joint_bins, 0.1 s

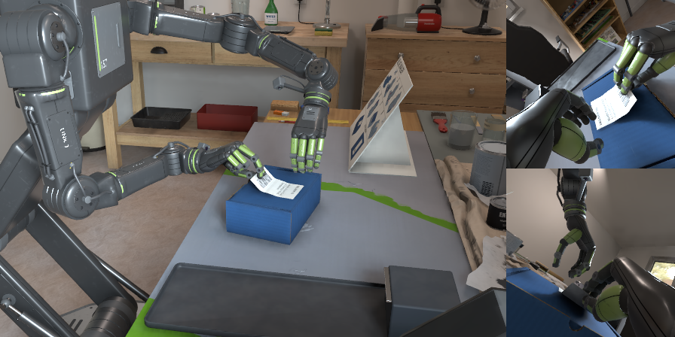R joints 4 2 -61 91 -92 -76 91, 435 -1 828, 83 -23 -51, 49 -13 86, 0, tips 16 42 123, 24 52 125, 6 51 125, -10 43 56, -22 42 51. L joints 79 19 -94 59 123 -62 -74, 532 28 850, -1 -3 -100, 20 98 -3, 31, tips 15 -24 124, 21 -69 126, 4 -70 125, -13 -70 121, -27 -73 109. Torso joints 411. Base. Camera 567 -1153 1324, -12 92 -38, 99 13 0

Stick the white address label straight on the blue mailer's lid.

128 128 128 128 128 128 128 0 128 128 128 128 128 128 128 128 128 128 128 128 128 128 128 127 122 127 128 124 131 132 80 128 128 128 128 128 128 128 129 127 128 128 128 128 128 128 128 128 128 128
